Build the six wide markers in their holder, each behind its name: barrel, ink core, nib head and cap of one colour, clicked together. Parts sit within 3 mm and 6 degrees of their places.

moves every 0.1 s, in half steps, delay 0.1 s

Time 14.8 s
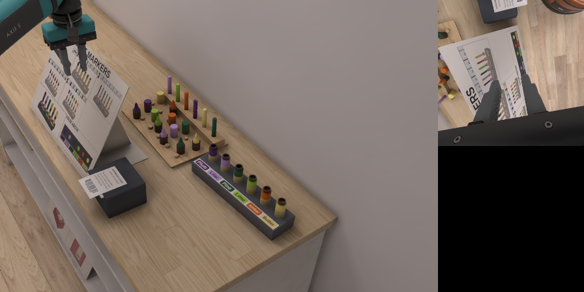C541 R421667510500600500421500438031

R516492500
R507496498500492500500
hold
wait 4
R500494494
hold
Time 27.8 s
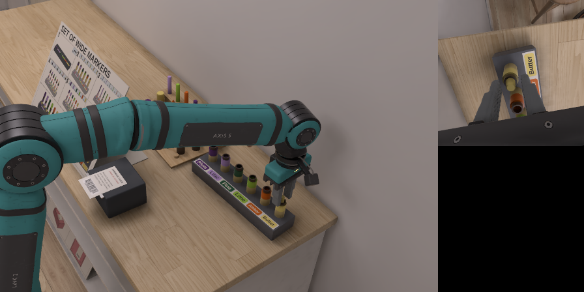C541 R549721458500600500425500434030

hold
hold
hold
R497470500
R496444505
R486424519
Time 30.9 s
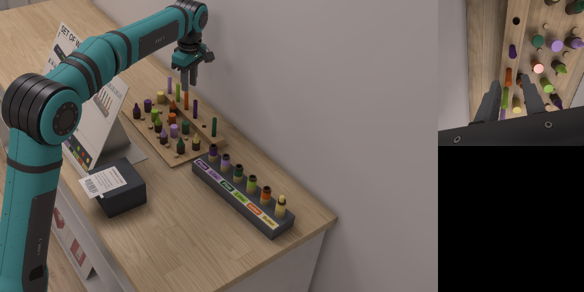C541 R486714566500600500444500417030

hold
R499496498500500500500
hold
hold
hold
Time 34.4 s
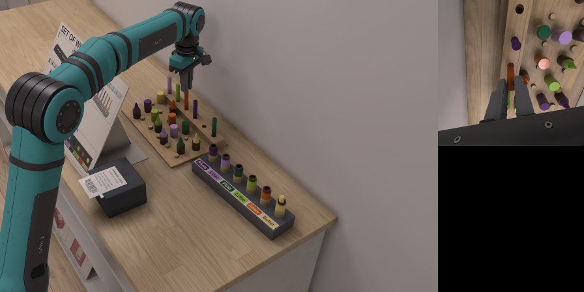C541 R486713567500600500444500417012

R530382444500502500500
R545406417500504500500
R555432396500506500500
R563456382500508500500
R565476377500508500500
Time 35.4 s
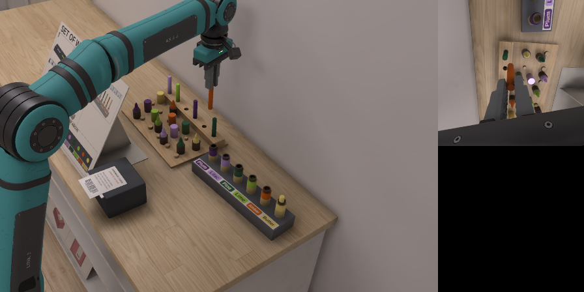C541 R507691529499600500437500422012

R568494373499514498500
R569494372500514500500
R569496373500512500500
R568496373500512500500
R567498374499512499500
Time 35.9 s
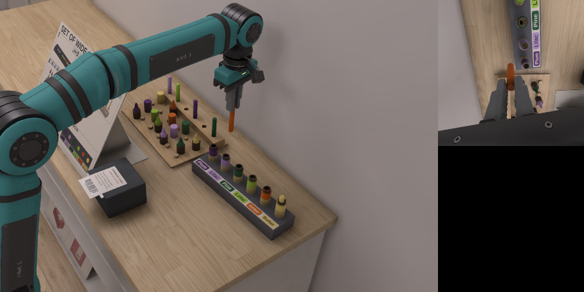C541 R521690503499600501430500429012

R568500373499510499500
R568502374499510499500
R567510376499508499500
R564520382
R550530405499504499500
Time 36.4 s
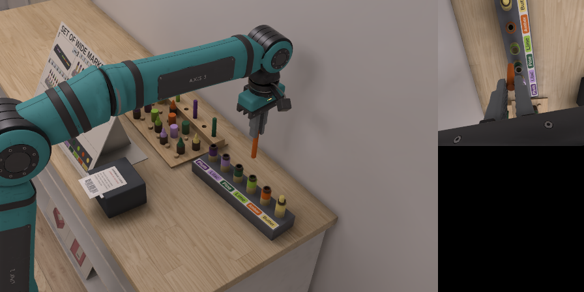C541 R535692478500600500425500434012

R535536433
R519530463
R507516482
hold
hold
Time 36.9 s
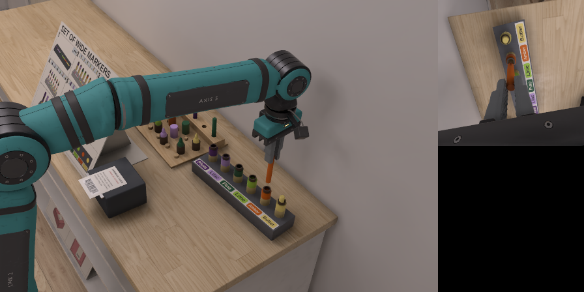C541 R541697467500600500424500435012

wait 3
R496498502
hold
R496500502
hold
R499498502
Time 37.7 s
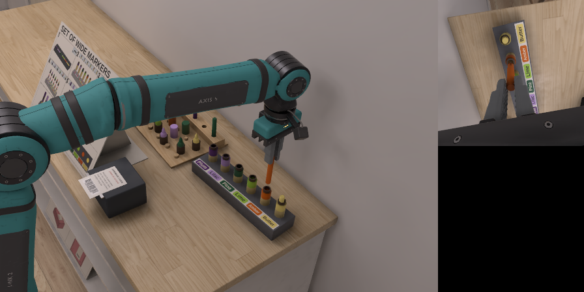C541 R541698467500600500424500435012

hold
hold
R497510500
R496524499
R497534497
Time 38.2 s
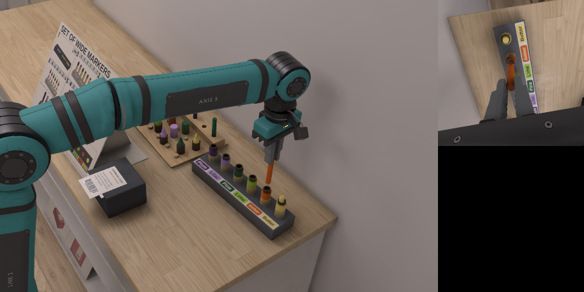C541 R541699467500600500424500435012

R497538497
R498540499
R497546500
R497552500
R497560500
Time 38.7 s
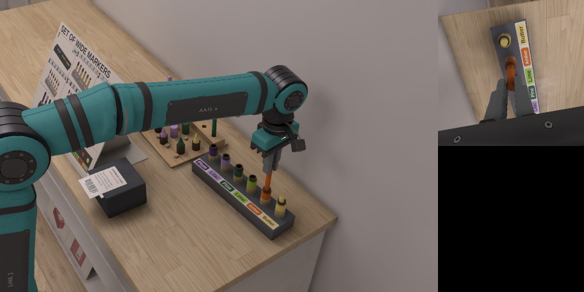C541 R541708467500600500424500435012

R498564499
R498562499
R498550499
R497536500
R497520500
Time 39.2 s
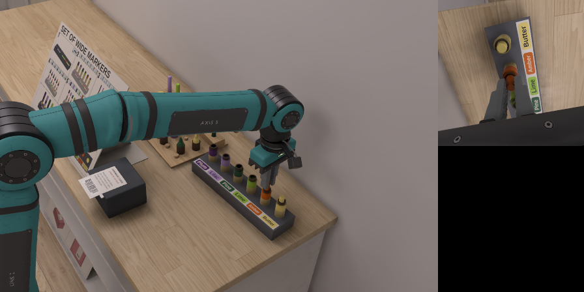C541 R541720467500600500424500435012

hold
hold
hold
hold
R498498499500500500518
hold
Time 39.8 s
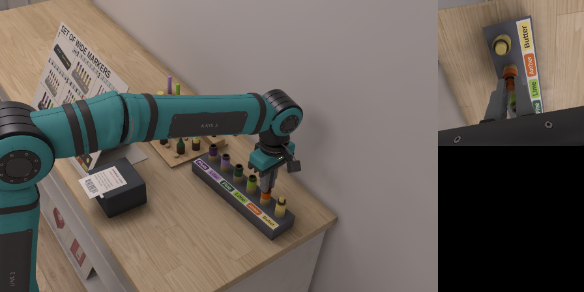C541 R541721467500600500424500435012

hold
hold
hold
hold
hold
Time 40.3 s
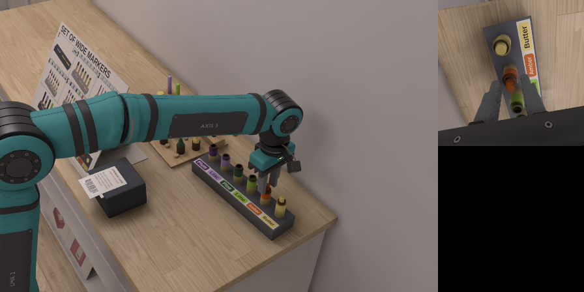C541 R541721467500600500424500435030

hold
hold
hold
R497470500
R496444505
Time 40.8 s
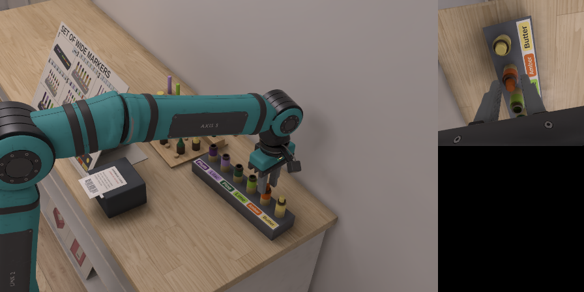C541 R541721467500600500424500435030

R486424519
R475426542
R457442571500498500500
R443458599500496500500
R433474617500494500500
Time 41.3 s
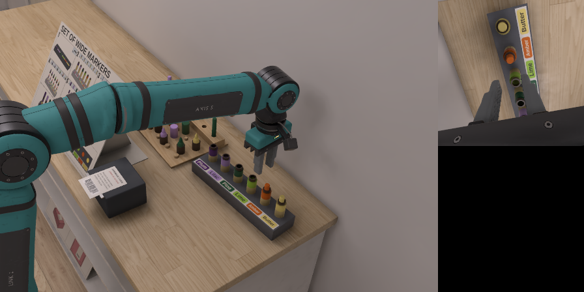C541 R536708477500600500425500434030

R428484624500492500500
R426494624501492501500
R426500625501490501500
R426502625501490501500
R426502626500488500500
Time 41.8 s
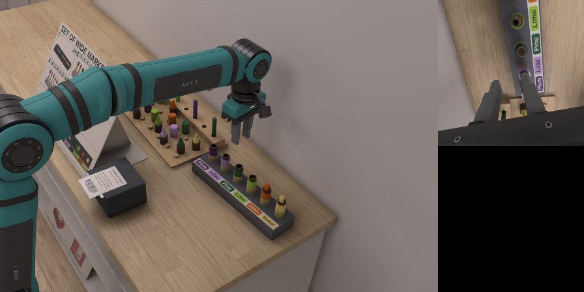C541 R521707502500600499429499430030

R427504625501490499500
R426506625503488500500
R428504625503490500500
R427504624501488501500
R428504623501488501500
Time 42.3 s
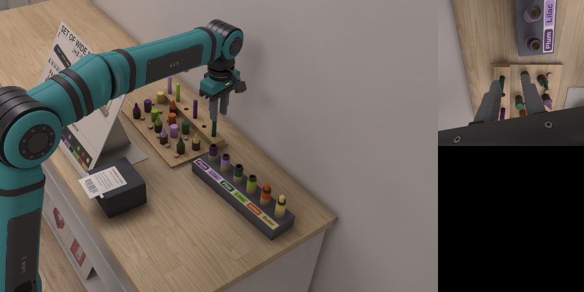C541 R507708527500600500435500424030

R427504624501488502500
R428504623501490502500
R428506625500490500500
R428506625500492500500
R428508623502492499500
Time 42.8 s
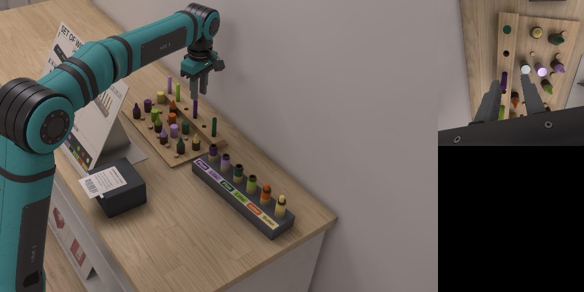C541 R493710553500600499440499420030

R429510622503494500500
R431514616503494500500
R443520599
R455522575
R472516544
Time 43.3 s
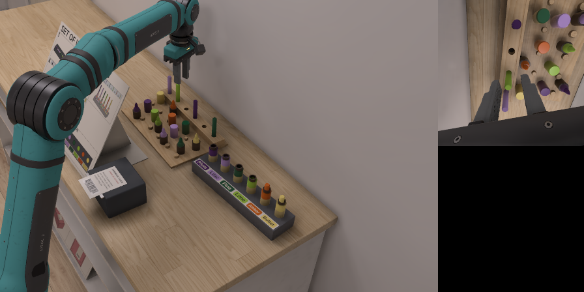C541 R480713575500600500443500418030

hold
hold
hold
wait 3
R502496496
hold
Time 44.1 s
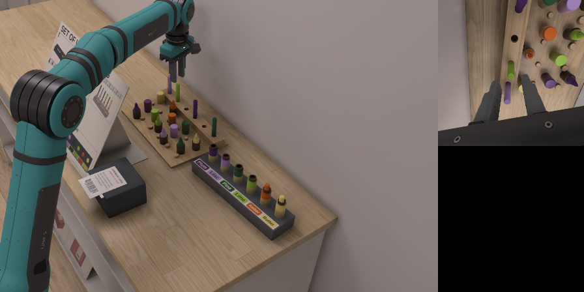C541 R478715578500600500443500418030

hold
hold
hold
R499516496
R499534496
R499544496
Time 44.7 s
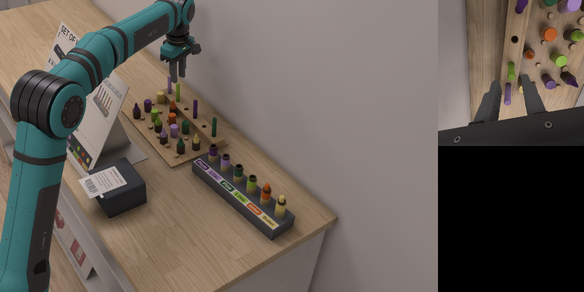C541 R478717578500600500443500418030

R499540498
R499526498
hold
hold
R499498496500500500480
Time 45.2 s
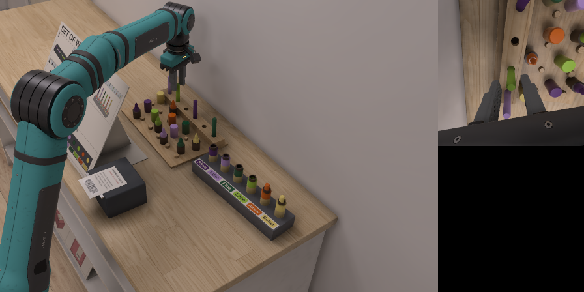C541 R478722578500600500443500418030

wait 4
R499496498500500500497
hold
hold
R501468497
R501436497
R503398493
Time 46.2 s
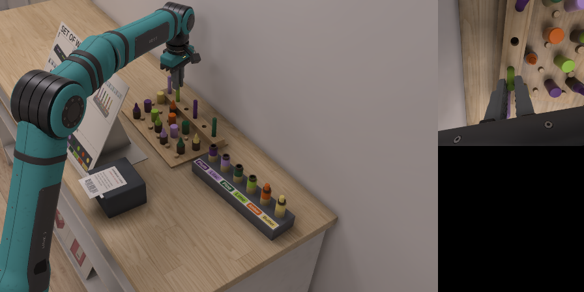C541 R478721578500600500443500418012

R505376487
R516372467
R529380444
R544404416500504500500
R556432394500506500500
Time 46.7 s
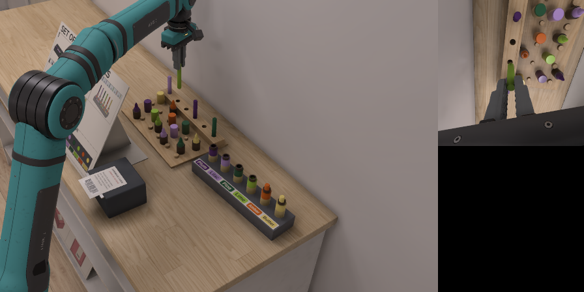C541 R481698572500600500443500418012

R562460382500508500500
R566478375500508500500
R566488373500510500500
R567494373500510500500
R567494370500510500500
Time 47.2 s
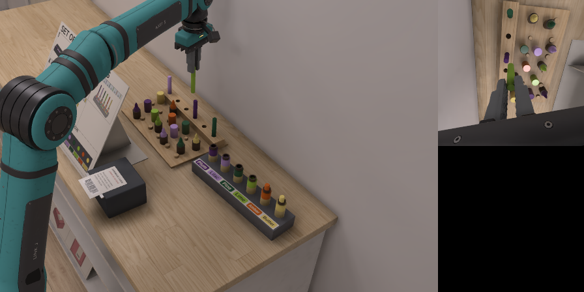C541 R494691549500600500439500421012

R568494370499512498500
R568494372499512498500
R568494372499512498500
R567496373500512500500
R568494372500512500500
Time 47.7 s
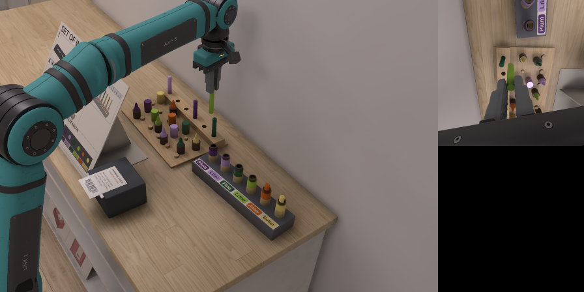C541 R508691524500600500433500426012

R567496372500512500500
R567496371499510499500
R566500371499510499500
R567502373499508499500
R565510374499508499500
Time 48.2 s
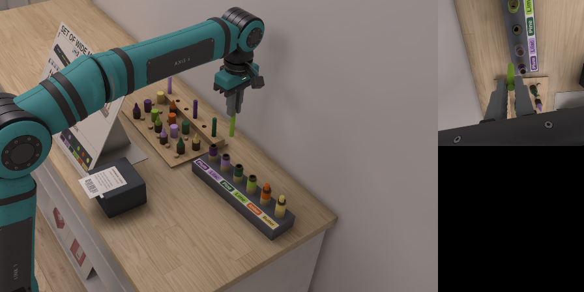C541 R521691498500600501427500431012

R563520382
R549530404
R534536431
R518528462
R507516483
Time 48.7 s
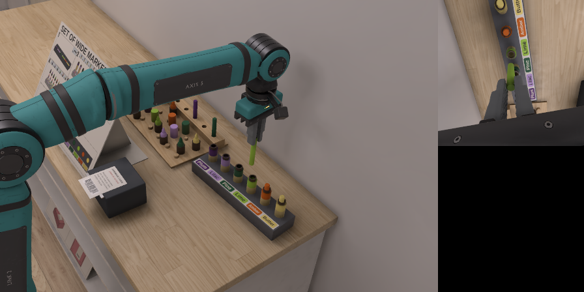C541 R532696478500600500425500433012

hold
hold
R499498499
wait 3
R496498502
hold
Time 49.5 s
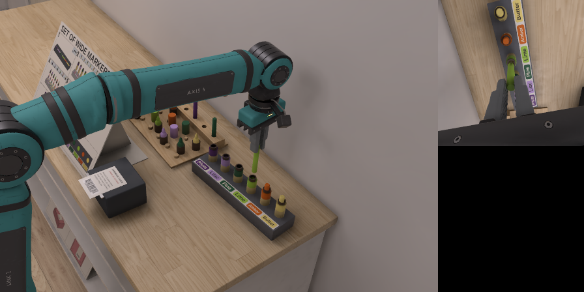C541 R533697477500600500425500434012

hold
hold
hold
R497510497
R497524497
R497534497
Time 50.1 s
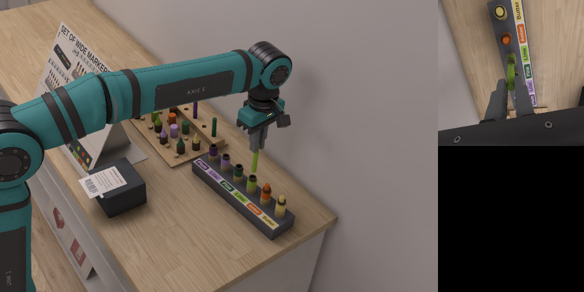C541 R533698477500600500425500434012

R497538500
R497540500
R497544500
R499554499
R499560499
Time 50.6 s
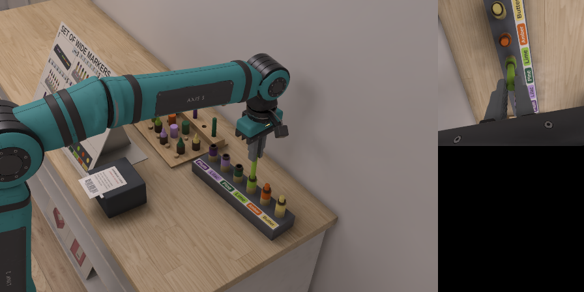C541 R532707477500600500425500434012

R499564499
R499562499
R499552499
R499538499
R497522500
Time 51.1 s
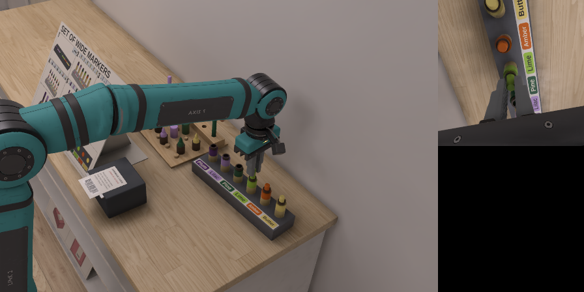C541 R533719477500600500425500434012

hold
hold
hold
R499498499500502500518
hold
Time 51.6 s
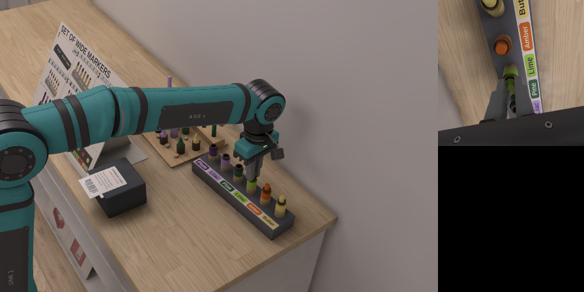C541 R532721477500600500425500434016

hold
hold
hold
hold
hold
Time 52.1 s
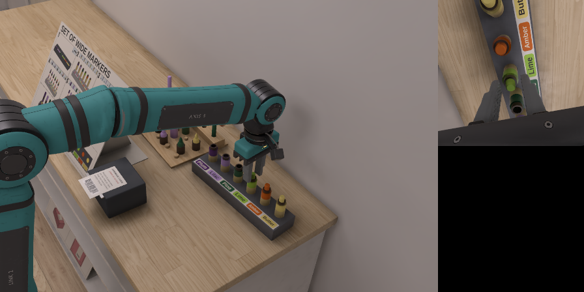C541 R532721477500600500425500434030

R498472499
R497450503
R492434515500498500500
R484438534
R470454564500496500500
R459468592500494500500
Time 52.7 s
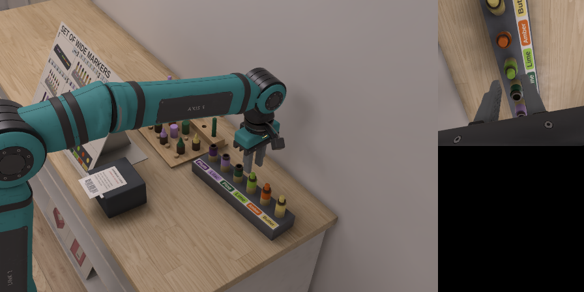C541 R531712480500600500425500434030

R450482613500492500500
R446492621500492500500
R445498624501490501500
R443500623501488501500
R443502624501488501500
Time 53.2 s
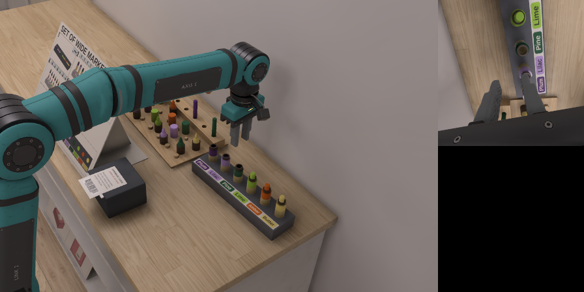C541 R522710503500600499429500430030

R444504623501490501500
R445508622500490500500
R447510617501492499500
R456518597
R467522572
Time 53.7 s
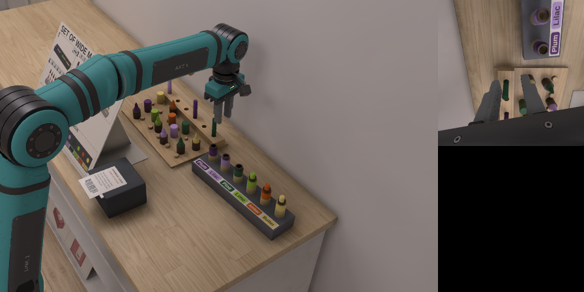C541 R511711528500600499434500425030

R480518541
hold
hold
R499498498501500502500
R500498497
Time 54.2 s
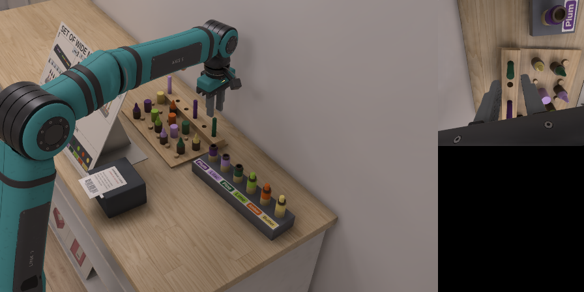C541 R507714535500600500435500424030

hold
R500508497
R500528497
R500542497
R500546497
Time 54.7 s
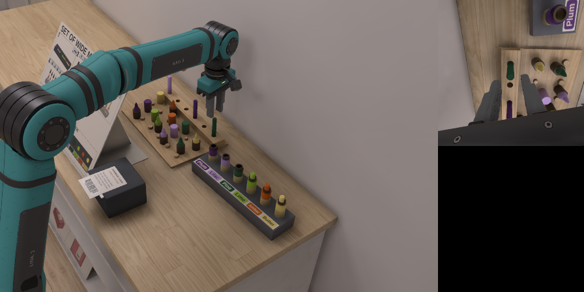C541 R508717535500600500435500424030

R500534497
hold
hold
hold
R499498498500500500480
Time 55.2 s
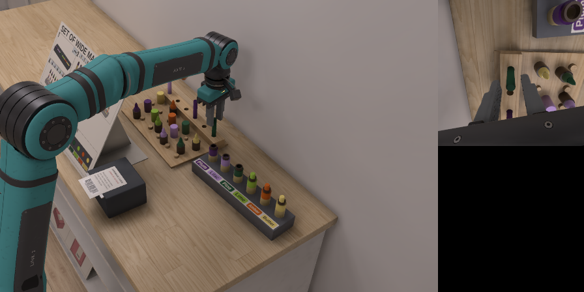C541 R508723535500600500435500424030

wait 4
R499496498500500500497
hold
hold
hold
R500498497
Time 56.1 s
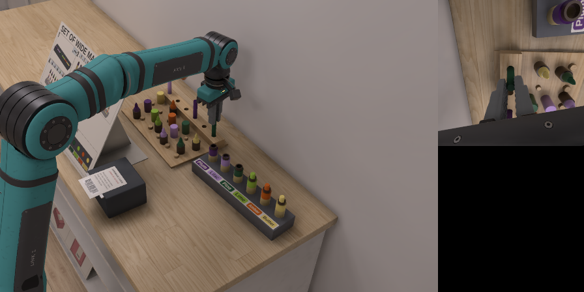C541 R508723535500600500435500424012

hold
R502498496
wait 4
R500472497
R500442497
R500406494
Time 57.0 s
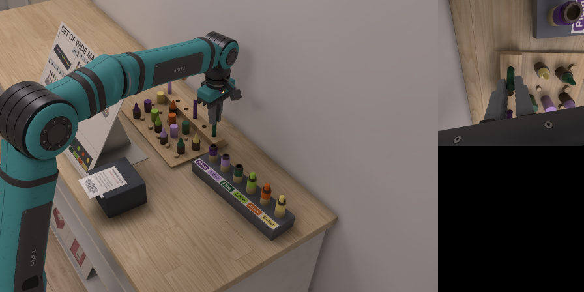C541 R508721535500600499435499424012

R502384490
R508376472
R516382452500502500500
R525400422500504500500
R533424400500508500500
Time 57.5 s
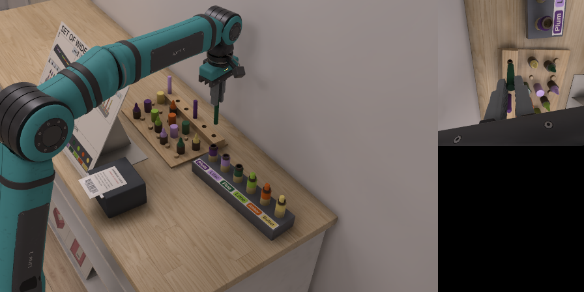C541 R509699530500600500434500425012

R539450383500510500500
R541472375500512500500
R542486371500512500500
R544494372500512500500
R541506374500510500500
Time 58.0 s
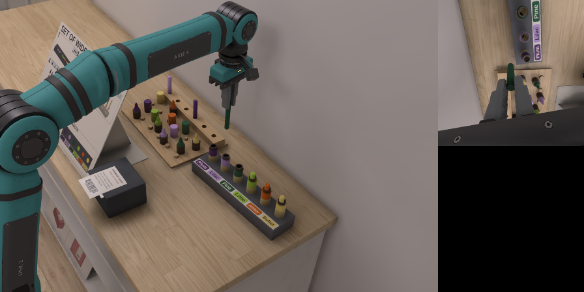C541 R517691507499600500429500429012

R539518382499510499500
R530530407
R520538437
R510530466
hold
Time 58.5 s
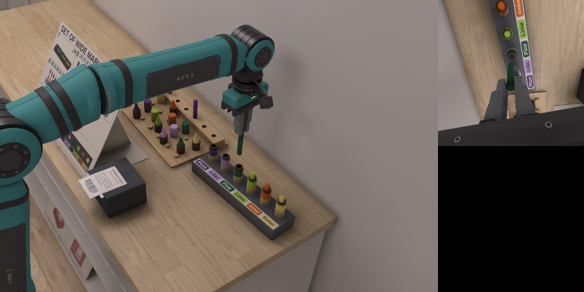C541 R524696488500600500426500433012

hold
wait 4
R497498500
hold
hold
R497510500
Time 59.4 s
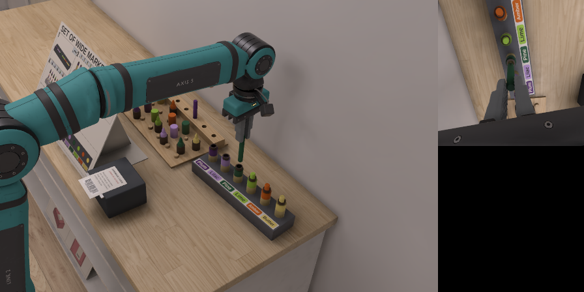C541 R524698487500600500426500433012

R496522502
R496532502
R497536500
R499540499
R499546499
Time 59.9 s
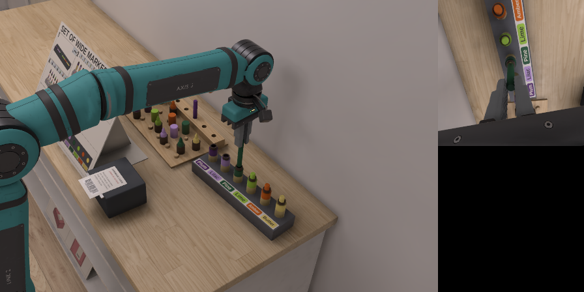C541 R524704487500600500426500433012

R499554499
R499560499
R497564497
R499560499
R499550499
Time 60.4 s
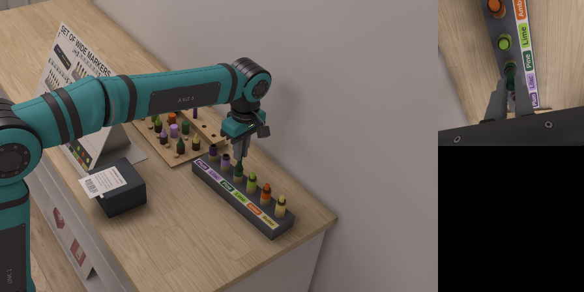C541 R524716487500600500426500433012

R499538499
hold
hold
hold
hold
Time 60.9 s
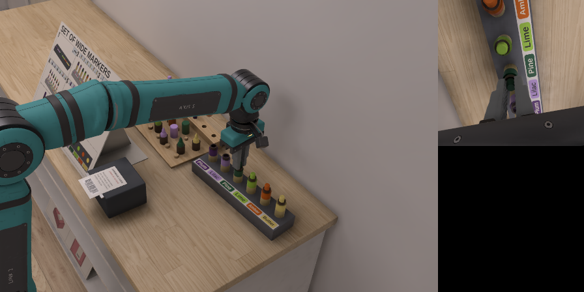C541 R524721487500600500426500433012

R497498500500500500518
hold
hold
R499498499
hold
hold
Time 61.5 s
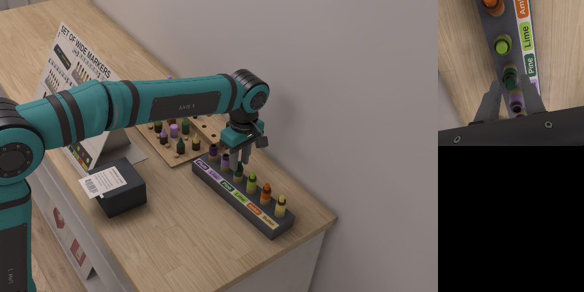C541 R524721487500600500426500433030

hold
hold
hold
R499470499
R496444502
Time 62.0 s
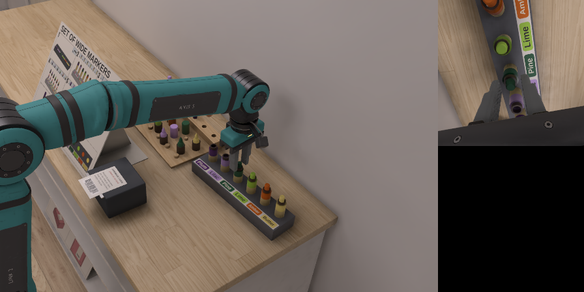C541 R524721487500600500426500433030

R484424515
R468426536
R443442564500496500500
R424458588500494500500
R415474603500492500500
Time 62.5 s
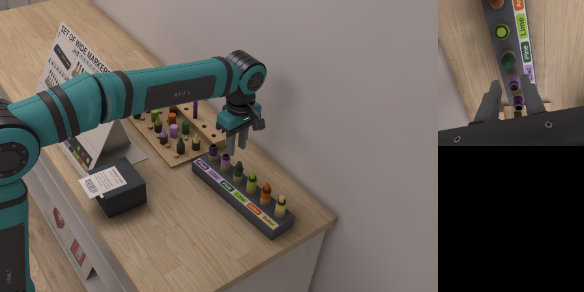C541 R519709493500600500426500433030

R412486612501490501500
R414496617501488501500
R415502619501488501500
R419502620501488501500
R421504623503486500500
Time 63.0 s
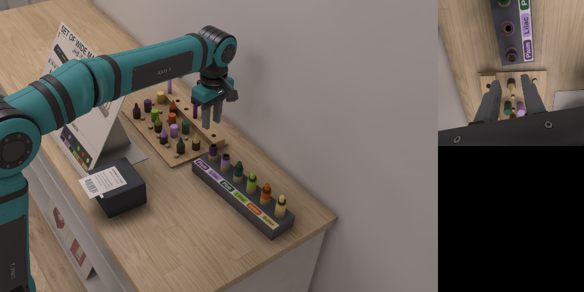C541 R502707516500600499431500427030

R425506625503486500500
R428506627501486499500
R432504627500486500500
R437506630500486500500
R441506631501486502500
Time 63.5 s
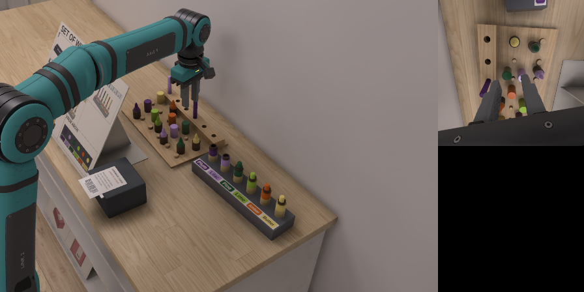C541 R487708542500600499438500421030

R444506631501488502500
R448506632501488502500
R451508632501490502500
R456510634503490501500
R459514630
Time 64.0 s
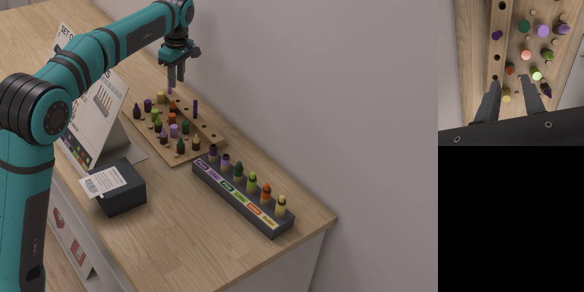C541 R476710569500600499445499416030

R466520610
R475524584500498500500
R486518549
hold
R499500506
